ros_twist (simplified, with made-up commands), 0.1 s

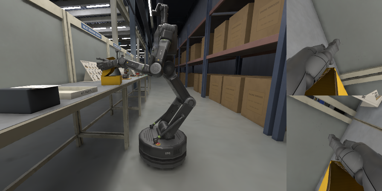R 573 -65 1024, 65 75 12, 75 -60 -29, 0, tips 64 96 80, 23 80 105, 5 85 111, -14 78 106, -34 104 102. L 576 77 1025, 60 -79 12, -78 -55 29, 0, tips 64 -96 80, 23 -81 105, 5 -84 111, -13 -79 106, -31 -68 91. Base. Camera 272 1313 938, -5 -98 -18, -100 6 -2

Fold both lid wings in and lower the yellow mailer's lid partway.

right_twist: {linear: {x: 0.000, y: 0.000, z: 0.000}, angular: {x: 0.00, y: 0.00, z: 0.00}}
right_gripper: {position: 0.000}
right_thumb: {thumb_x: 0.000, thumb_y: 0.000, thumb_z: 0.000}
right_index: {index_x: 0.000, index_y: 0.000, index_z: 0.000}
right_middle: {middle_x: 0.000, middle_y: 0.000, middle_z: 0.000}
right_ring: {ring_x: 0.000, ring_y: 0.000, ring_z: 0.000}
right_little: {little_x: 0.005, little_y: 0.034, little_z: -0.016}
left_twist: {linear: {x: 0.000, y: 0.003, z: 0.000}, angular: {x: 0.00, y: 0.00, z: 0.00}}
left_gripper: {position: 0.000}
left_thumb: {thumb_x: 0.000, thumb_y: 0.000, thumb_z: 0.000}
left_index: {index_x: 0.000, index_y: 0.000, index_z: 0.000}
left_middle: {middle_x: 0.000, middle_y: 0.000, middle_z: 0.000}
left_ring: {ring_x: 0.000, ring_y: 0.000, ring_z: 0.000}
left_little: {little_x: -0.013, little_y: 0.004, little_z: 0.007}
cmd_vel: {linear: {x: 0.000, y: 0.000}, angular: {z: 0.00}}
